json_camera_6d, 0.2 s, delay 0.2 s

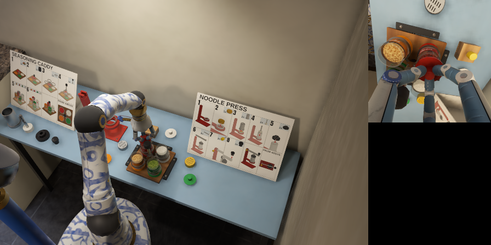R -176 64 1618, 5 60 80, 65 -62 43, 13, tips 0 -15 146, 13 7 146, -12 7 146. Base. Camera 2195, -5 -61 -79
{"arm": {"position": [-0.176, 0.064, 1.618], "rotation": [-0.759, -0.496, 0.423, 0.650, -0.625, 0.433], "gripper": 0.013, "thumb": [0.000, -0.015, 0.146], "index": [0.013, 0.007, 0.146], "middle": [-0.012, 0.007, 0.146]}, "base": [0.000, 0.000, 0.000]}

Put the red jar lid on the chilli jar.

{"arm": {"position": [-0.175, 0.066, 1.617], "rotation": [-0.757, -0.493, 0.428, 0.651, -0.621, 0.436], "gripper": 0.000, "thumb": [0.000, -0.008, 0.143], "index": [0.004, 0.002, 0.142], "middle": [-0.004, 0.002, 0.142]}, "base": [0.000, 0.000, 0.000]}
